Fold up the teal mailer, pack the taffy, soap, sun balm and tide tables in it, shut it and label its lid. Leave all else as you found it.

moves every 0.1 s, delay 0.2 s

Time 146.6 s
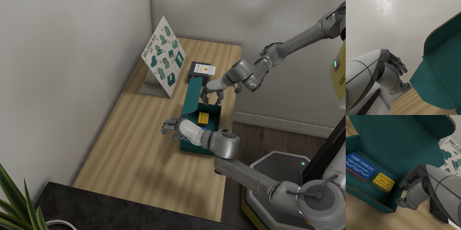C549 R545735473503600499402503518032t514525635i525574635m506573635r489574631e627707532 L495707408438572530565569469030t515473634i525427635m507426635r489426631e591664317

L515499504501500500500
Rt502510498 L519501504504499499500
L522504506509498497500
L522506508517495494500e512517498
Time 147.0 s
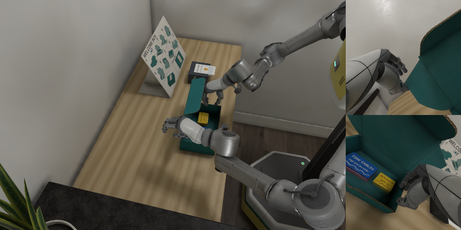C549 R545735473502600500402502518029t515529634i525574635m506573635r489574631e627707532 L500708409438572531565570471030t515473634i525427635m507426635r489426631e593665316

Rt501506499m500502501 L522509509524494491500e514524501
Rt501504499m500502502 L522511510526493490500
L520511510522494492500
Rt500503500 L513507514512496496500
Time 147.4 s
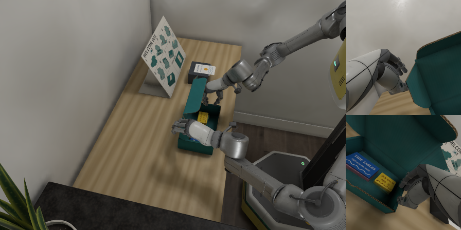C549 R545735473502600500402502518025t516532633i525574635m506573634r489574631e627707532 L510712413444566550576565501029t515471634i525427635m507426635r489426631e599674315

Rt500501500 L506503514
Rt500499500m501504502 L502500505501500500500
R501504501t500498500 L497498494498501501500e499493496
R501500501t500498500 L489494487490502504500t500502500e493482494
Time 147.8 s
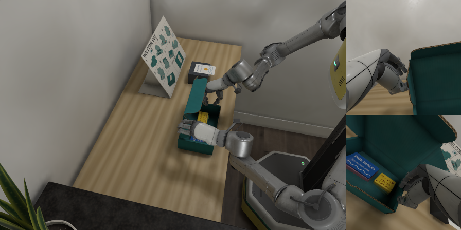C549 R545735473501600500402501518024t516533633i525574635m506572635r489574631e627708533 L512713416444563554577563507029t515471634i525427635m507426635r489426631e601680317

R503493505500499502500t499497501m500505503 L485491487485504506500e490478494
R506482518500497510500t499496501 L488491491487503505500e491482497
R507472533501495517500m500500499 L494493495491502503500
R505465541501493523500m500498498 L499495499
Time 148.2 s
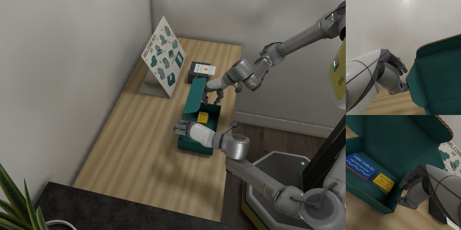C549 R546730478492600500402492515030t515529634i525574635m507577637r489574631e630707537 L506710410442568544573568491031t515473634i525427635m507426635r489426631e598672315

R498462543501492526500m500498498 Lt500499500
R487461538501491527500e529487540
R474462529501491528500m500499500e520489528
R460470516501491529500e510500506
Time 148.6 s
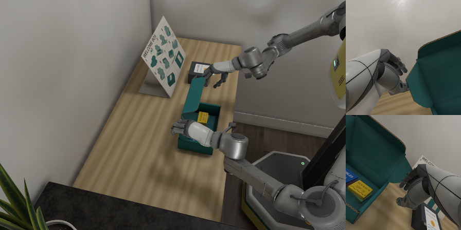C549 R541713495455589499411455503030t515528634i525574635m507574635r489574631e644703555 L506710410441569543572568489030t515473634i525427635m507426635r489426631e598670314

R450482505501492526500e497510487
R446495496501495516500e479509475
R452502492500498507500e471504474
R473502494
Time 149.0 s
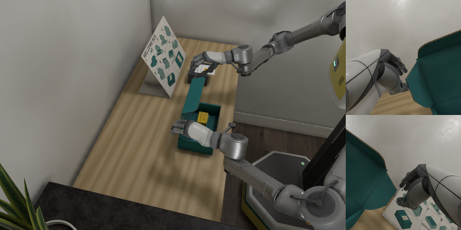C549 R521707497432574495427432495030t515528634i525574635m507574635r489574631e642704553 L506710410442569543572568489030t515472634i525427635m507426635r489426631e598670314

R492500499
hold
R502498501500500501500
hold
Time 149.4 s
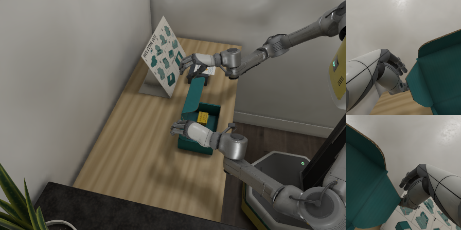C549 R514708495431572495428431495030t515528634i525574635m507574635r489574631e637705549 L506710410442569543572568489030t515472634i525427635m507426635r489426631e598670314

hold
hold
hold
L502499501
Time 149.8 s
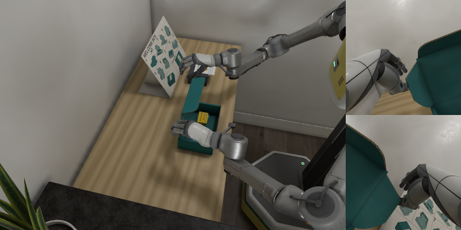C549 R513707495431572495428431495030t515528634i525574635m507574635r489574631e637705549 L506710410442569543572568489030t515472634i525427635m507426635r489426631e598670314

L503499500
hold
hold
R509499500500503500500 L501501509503502499500
R515499499500506500500 L502504515507504498500
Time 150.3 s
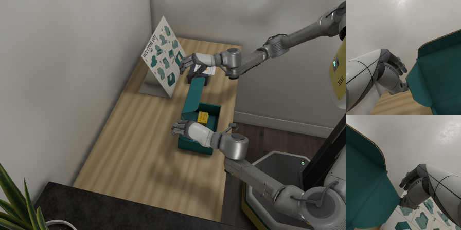C549 R514707495431572495428431495030t515528634i525574635m507574635r489574631e637705549 L506710410442569543572568489030t515472634i525427635m507426635r489426631e598670314

R511499499 L510506512512501496500
L517507508515497494500e511519504
R502499500 L514504510511497496500e505514505
L508501514
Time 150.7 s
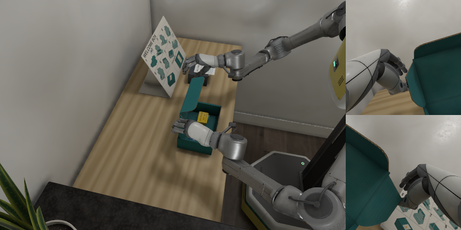C549 R517707495431572498428431498030t515528634i525574635m507574635r489574631e640707547 L509712414446565553576565497029t515472634i525427635m507426635r489426631e601677316

R501500500 L504500513501500500500t500501500
R501499499 L503499510
R504499497
R508500495 Lt500502501
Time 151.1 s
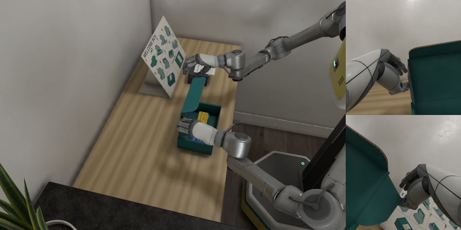C549 R517708495431572498428431498030t515527634i525574635m507574635r489574631e640707547 L512713420447563557577563503029t515472634i525427635m507426635r489426631e601680318

R511502493497501500500
R513504491492503501500 L501499502
R513506489484505502500e517521477 L501499502
R514509487476506502500
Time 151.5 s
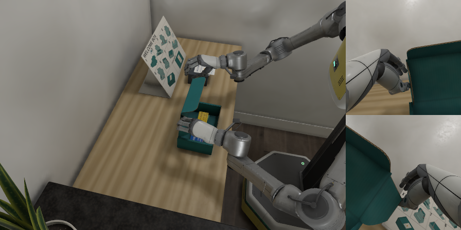C549 R521708492430572495428430503030t515527634i525574635m507574635r489574631e643711545 L512713420446563557577564503029t515472634i524427635m507426635r489426631e600680318

R516511487473507502500
R517511487475507502500 Li501499500
R510507486484504502500 Lt500501500
R502502485494502501500
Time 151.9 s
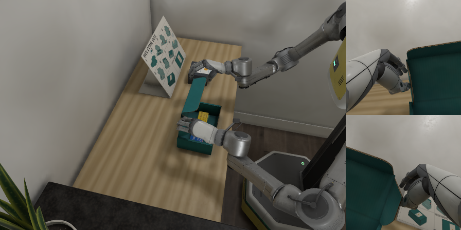C549 R527712486428566479431434530029t515528634i525574635m507574635r489574631e655722529 L512713420446563557577563503031t515473635i525427635m507426635r489426631e600680318

R499500487
R499500491e494499494
R500500495t500498500 Li499501500
Lt500500499
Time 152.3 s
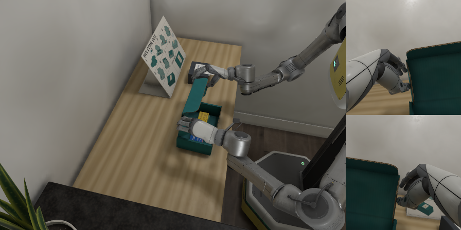C549 R527713480427563475433437538028t515529634i525574635m507574635r489574631e655724523 L512713420446563557577564503031t515473635i525426635m507426635r489426631e600680318

hold
Rt499497500i500499500 Lt500499499
R503500498 L503499501t500498500
R512503496t499496501 L513502499t500494499i500503499m500501500
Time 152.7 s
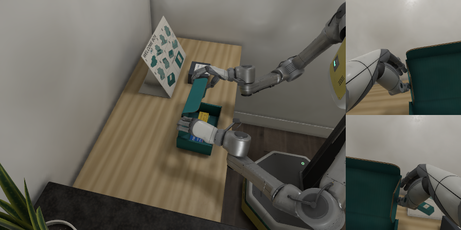C549 R527713480426563475433437538029t515529634i525574635m507574635r489574631e655724523 L512713420446563557577564503031t515473634i524426635m507426635r489426631e600680318

R522507493i501499500 L524505497500500499500t501489498i500506499m500502500
R526509493i501498500 L528507496t501487497i500507498m500503499r500505500e512501491
R525510493 L526509496t500492498e511501493
R523513494 L523513497t499499500i500505499m500500499
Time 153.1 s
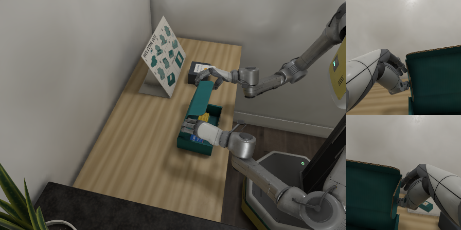C549 R534715478426563475433437538031t515527634i525574636m507574635r489574631e662726521 L520715418447563557577563503021t516465632i524426635m507428635r489427631e605680315

R521515495 L522515497499501500500t498504501i500502500m500499501
R520517496499498499500t500499500e519503500 L521517497499502499500t498506502i500501500m500498501
R519517496499496497500i499499500e515501508 L519517496499503497500t498507502i500501500m500498501
R516516499498491492500e503494527 L516517496497509492500t499506501i500501500
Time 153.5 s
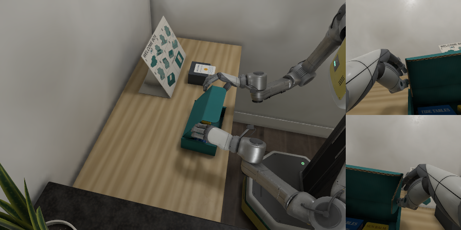C549 R543721475427563474432437538031t515526634i526574636m507574635r489574631e671728520 L529721416447563557578563502021t516464632i525427635m507428635r489431631e610683313

R513515501498487486500t500501500i499498499e489484548 L513516496495514486500t499505501i500499500
R510514502498488483500t500501500e479479551 L509513496494513484500t499503500i500501500r500495500
R508511503498491483500i499496499 L507509496494509484500
R504502505499495489500 L501499496496504490500t500502500i501500500
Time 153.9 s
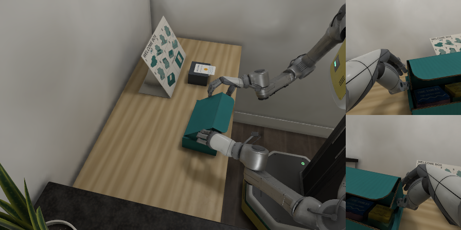C549 R550728474444574462417451528033t514526634i525575635m507574635r489574631e669722536 L535729414468574559586548486027t515470634i524427635m507426635r489430631e610674309

R499492508t500502499 L496490495498501497500i501499500
R497485513i499495499 L492485491
R496483517t500501500 L490483488
R498489511 L492488492
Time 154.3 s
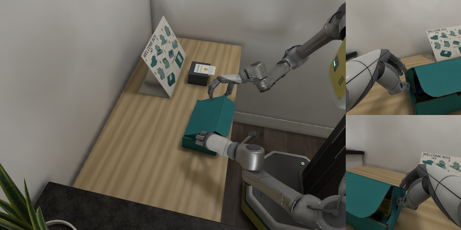C549 R550727478453578459412460524029t515528634i524573635m507574635r489574631e664717545 L534726411478579558590540481029t515472634i525426635m507426635r489426631e607666306

R499495505i501502500 Le496494500
Ri501503501
hold
R502499501t500498500i500503501m500502500r500502500 L502495500t499503500i500498500m500497500r500497500
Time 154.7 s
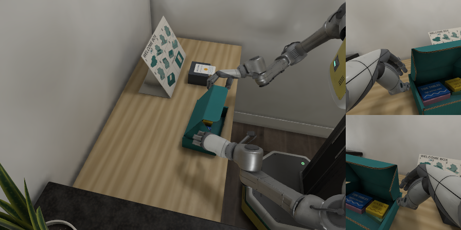C549 R549724481453578459412460524030t515528634i525573635m507574635r489574631e663715548 L531724409477579557590540481029t515472634i525426635m507426635r489426631e606663306

R503496504t499495500i500505500m500505500r500505500 L504475500t499506500i500494500m500494500r500494500
R502492507501500499500t499492500i500508500m500509500r500508500 L506454501t498509500i500491500m500491500r500491500
R497486510503497499500t498490500i500510500m500510500r500510500 L507444502t498511500i500489500m500490500r500490500e493451492
R490484510506492498500t498489500i500511500m500511500r500511500 L507444505499501500500e493451495
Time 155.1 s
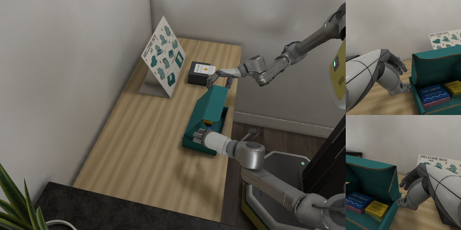C549 R549722482454579460411460523042t514522634i525580636m507580635r488581631e663714549 L533711409477579558590540481043t514479634i525419635m507419635r489418631e605655303

R479494507512483496500t498490500i500510500m500510500r500510500 L506452518495503501500m500496500e483457505
R469507503518476494500 L506463534491504501500
R464513503521474493500 L506479548487506502500
R465514502522473492500 L507492556485507502500
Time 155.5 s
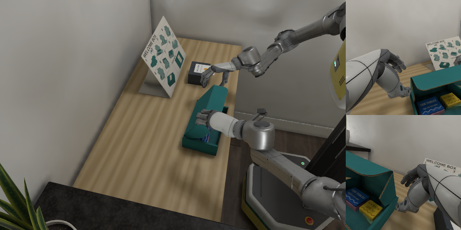C549 R539722485470589467407465490064t512511634i525591636m507591635r488592631e645697563 L535692419479583551588539473055t513485634i525413635m507414635r489413631e597636305

R469516498522473493500e460457505 L510498558484507502500e446493551
R474518495520475494500e439436489 L514500557483508503500e447490558
R485524488515481495500e447446486 L517502557483508503500e452491564
R494526490509490497500e472483482 L518504556484507503500e457492568
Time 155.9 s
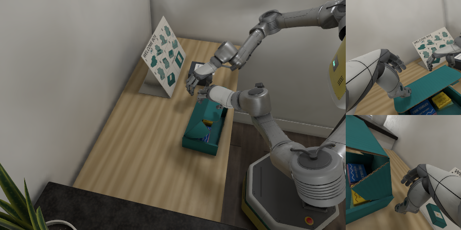C549 R528730483487598485415481451065t512511634i525591636m507592635r488592631e619672565 L539693440480592534584534457055t513485634i525413635m507414635r489413631e575632326

R508531485504496498500 L520506555487506502500e464494569
R514526486501499500500 L519505550490505502500
R512516490 L513503530494503501500
hold
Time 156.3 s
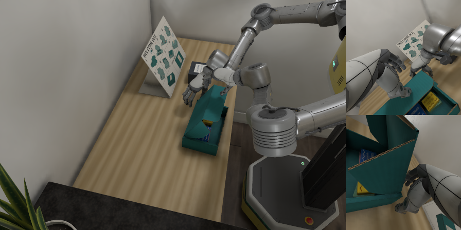C549 R529742479491599493420488442065t512511634i525591636m507592635r488592631e613672559 L546696463480596517578526443055t513485634i525413635m507414635r489413631e560630355

L501499499
L500499498
hold
hold
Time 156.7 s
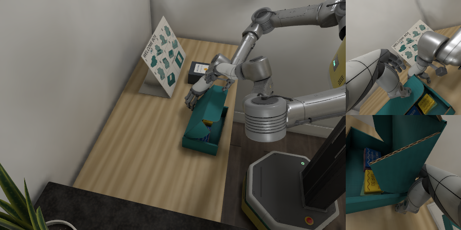C549 R530743478490599493420488442065t512511634i525591636m507592635r488592631e614674558 L547696465480597515577525442055t513485634i525413635m507414635r489413631e559630358

L501499500
L500499499
hold
hold
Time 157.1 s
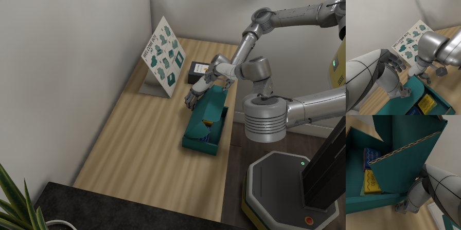C549 R530743478490599493420488442065t512511634i525591636m507592635r488592631e614674558 L547696465480597515577525442055t513485634i525413635m507414635r489413631e559630358

hold
hold
L500507500497499497500
L500516499495499494500
L505521498496499495500e498507507
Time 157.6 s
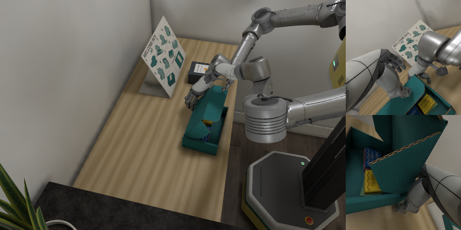C549 R530743478490599493420488442065t512511634i525591636m507592635r488592631e614674558 L547697465482597514578523442055t513485634i525413635m507414635r489413631e559630359

L510523497e499515505
L511524497e500519502
L508524497
L505524498
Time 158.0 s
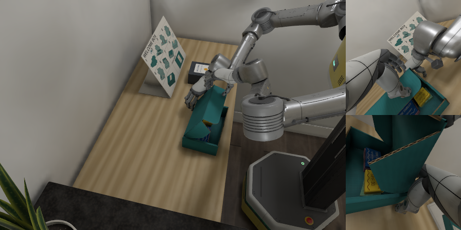C549 R530744478490599493420488442065t512511634i525591636m507592635r488592631e614674558 L549706464486599510580517442055t513485634i525413635m507414635r489413631e558635361

L503524499
L501524499i499501500
L499524500t500497500e501515502
L498523500i500502500
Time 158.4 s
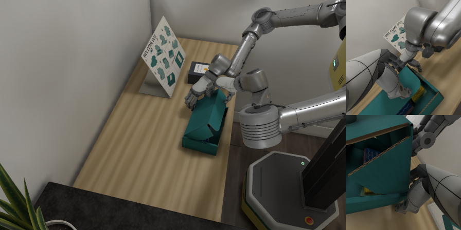C549 R530743478490599493420488442065t512511634i525591636m507592635r488592631e614674558 L551718463486598510580517442059t512488634i525412635m507414635r489413631e559644361

L498522500i500501500r500501500
L501522499t501492500i500503500m500501500r500504500
L505523497500501501500t501490500i500504500m500503500r500505500
L505522497501501502500
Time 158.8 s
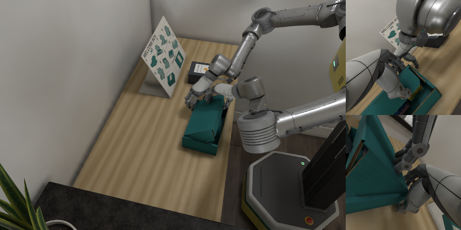C549 R530743478490599493420488442065t512511634i525591636m507592635r488592631e614674558 L551727464485598511580518442061t512489634i524411635m507412635r489414631e560651362

L504519497501500502500t501490499m500503500e505517500
L502513498t501490499i500504500e502508502
Lt501488499e500501502
L500505499t501487499i500505500
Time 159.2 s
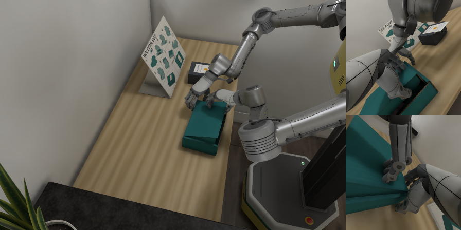C549 R530743478490599493420488442065t512511634i525592636m507592635r488592631e614674558 L552733463481597514578523443060t512489634i525412635m507413634r489418631e562658361

Lt501486499i500506500
L499504499497500497500t501486499
L501503498494500492500t500492500i500501501m499499501r500494501
L502502497490500487500t499504500i500491501m499490501r500484501
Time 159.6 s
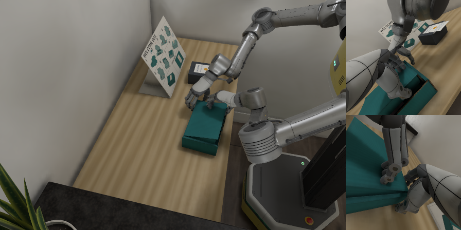C549 R530743478490599493420488442065t512511634i525592636m507592635r488592631e614674558 L553733463481597514579524443060t512489634i525412635m507413634r489418631e563658361

L503502497490500488500t498513500i500487500m499485501r500481500
Ri500500499 L502503498492501491500t498512499i500486499m500485500r500483499
L501504499493501491500t499510499i500488499m500488500e493482512
L502503499494500491500t499504500i500496500m500491500e494484513
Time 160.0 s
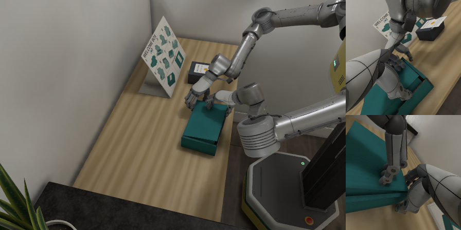C549 R530744478490599493420488442065t512511634i525592636m507592635r488592631e614674558 L554734461493600505581508441080t511497634i525401636m506402635r489401632e560652363

L503504499495500494500t500501500
L503505499496500496500t500499500
Ri500499501 L502505498497500496500i500501500
L502505498498500496500m501499501
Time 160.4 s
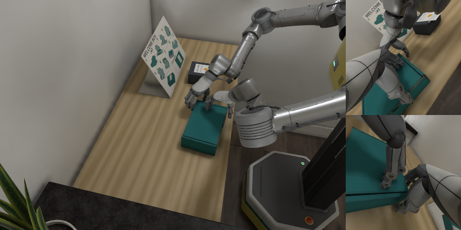C549 R530743478490599493420488442066t512510634i525592635m507592635r488592631e614674558 L555735461503600497581495441093t510503634i525395635m506392634r489395631e558647367

L502506498498500497500
Lm501502502
hold
Lm501503502
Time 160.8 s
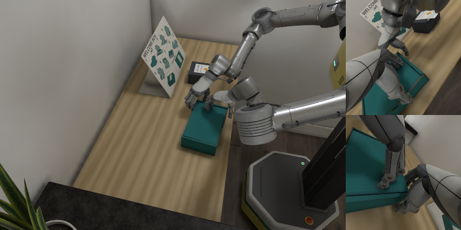C549 R530743478490599493420488442066t512510634i525592636m507592635r488592631e614674558 L555735461504600496581494441093t510503633i525395635m506391634r489395631e558647368

R500499500i500501500m500498500r500498500 L502504498t500497500i500502500m501504502r500502500
R497495505t501504500m500495500r500495500 L503494498t501494500i500506500m501507501r500506500
R495488510t501507500m500492500r500491500 L504482498t501491500i500509500m500511501r500509500e497480500
R496478511t502510500m500490500r500489500 L503469499t501494500i500510500m500512500r500510500e496470501
R500470510t502510500m500489500r500490500 L502463497t501494500i500505500m500510500r500505500
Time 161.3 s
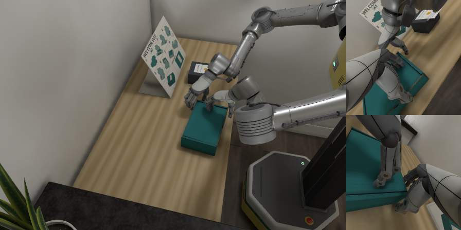C549 R528741480491599493420488442061t512513634i525593636m507587635r489587631e613671559 L556732460506600495580492441081t511497634i525401635m507398635r489400631e558643367

R503464509t501508500m500495500r500495500 L494467487500504501500t501495500i500504500m500505500r500504500
R505461511t501503500m500496500r500497500 L483474475502510503500t500497500m499500500
R510466516t500499500m500499500r500502500 L475487465503517505500t500493500i500505500m500501500
R517472523500501501500t500504499i500496500m500497500r500501500e516475523 L471498460505523507500t500498500i500501500m500501500e518491448
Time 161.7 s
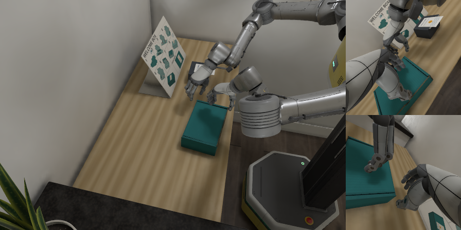C549 R529727485490599493420487442046t514523634i525593636m507578635r489578631e614661566 L552718455504600495576494436068t512491634i525408635m506406635r489407631e559631359

R527480533499508507500t500501500i500499500m500499500r500499500e540502530 L471503458505525508500t500500501m500502500e522494450
R535486541497516515500t500502500i500496500 L471503458505526509500t500502500e522495457
R539491545495521520500i500495500 L471504459506526509500i500499500m500501500
R540494546495523522500i500491500 L471504459506526509500
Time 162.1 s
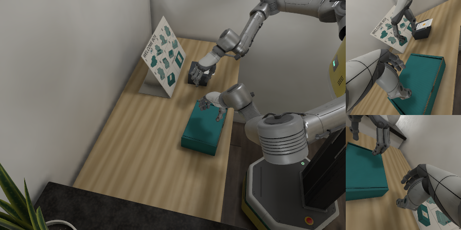C549 R538717498478597493415477452043t514524634i525591636m507576635r489578631e631662579 L539718438491600503548507412065t512490634i525409635m506408635r489407631e568627337

R539501544496523523500i500490500 L470504458505526509500
R538509543496524523500t500503500i500499500 L469505457505525508500
R537515543495524523500t501511498i500497499m500497499e590567464 L469505457505525508500
R536520543496524523500t500499500i500497500m500501500e587565447 L471504460505525508500
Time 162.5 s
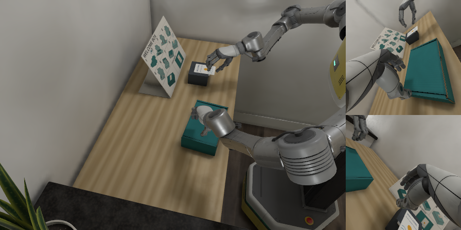C549 R556716520442582501419443489037t515526634i525582636m507576635r489577631e669688579 L523720418481596518504520402065t512490634i525409635m506408635r489408631e575627327

R533529540497522521500i500494500m500501500e577559432 L480502471504518506500
R527538535498518517500e559548430 L489501483502510503500
R510547523499511509500t500498500e525531451 L496501494500504501500
R494550512e495515479 L499500500
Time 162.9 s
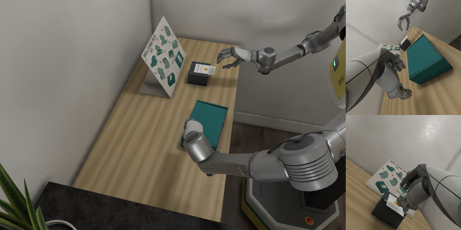C549 R567728536424563517438423512036t514525634i525577635m507577635r489577631e702711554 L515721407479594528479524405065t512490634i525409635m506408635r489408631e575631327

R491532505e488506495
R497512502e495502499 L500500501500500500500
R502501500
hold
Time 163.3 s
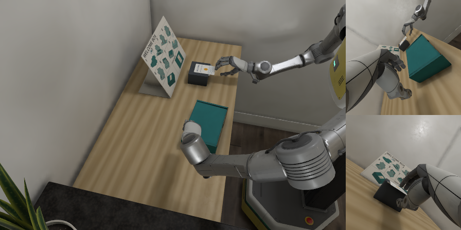C549 R564739539424563518439422514035t514525634i525576635m507577635r489577631e700715549 L514721407479594528479524405065t512490634i525408635m506408635r489408631e574631328

hold
hold
R500500500
R500500500
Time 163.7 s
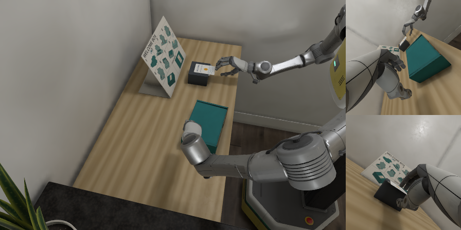C549 R564739538424563518439422514035t514525634i525576635m507577635r489577631e701715549 L515721407479594528479524405065t512490634i525408635m506408635r489408631e574631328

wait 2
Li500499500
Lt502489502i501489499m500496501r500499500
Lt506464500i502470493m500480501r499489500
Lt511437490i503451481m499454495r497465495
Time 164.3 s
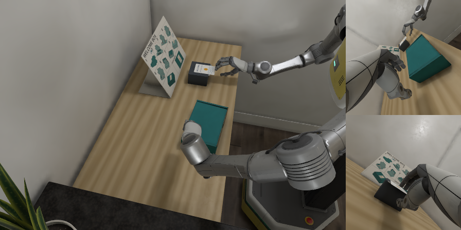C549 R564739538424563518439422514035t514525634i525576635m507577635r489577631e700715549 L515721407479594528479524405065t512490634i525408635m506408635r489408631e574631328

Lt516421470i503455477m499439480r495455488
Lt513440468i501472481m498449475r493452476
Lt507468478i500488490r495470480
Lt502491492i500492492m499494495r498490492
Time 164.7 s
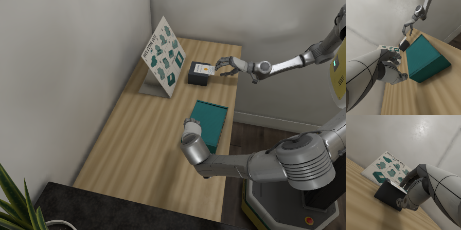C549 R564739538424563518439422514035t514525634i525576635m507577635r489577631e700715549 L515721407479594528479524405044t527409614i528354613m505345620r484361620e574631328

Lt501498497i501499499m500509507r500502502
Lt500502499i502512511m500556524r501528517
Lt499509499i503522517m501605499r505584512
Lt498512498i502525518m501604454r507606469
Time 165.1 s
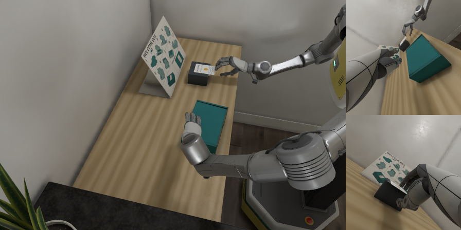C549 R564739538424563518439422514035t514525634i525576635m507577635r489577631e700715549 L515721407479594528479524405037t529399605i529349608m504344619r482351612e574631328

Lt498512499i502517510m501563438r506577440
Lt499509499r503529445
Li500508504
Lr500500493
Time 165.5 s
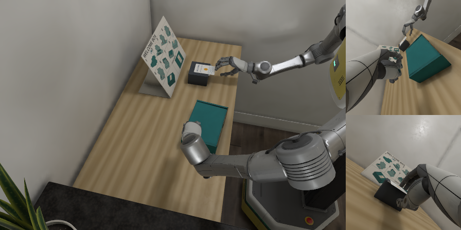C549 R564739538424563518439422514035t514525634i525576635m507577635r489577631e700715549 L515721407479594528479524405000t528412602i532376628m506458578r489460573e574631328

R500499500t500501500i500498500m500499500r500499500 Li499504502m500500497r500499495
R494499501t501504500i500495500m500495500r500495500
R488499503i500495500
R484499504t501504500i500495500m500495500r500495500
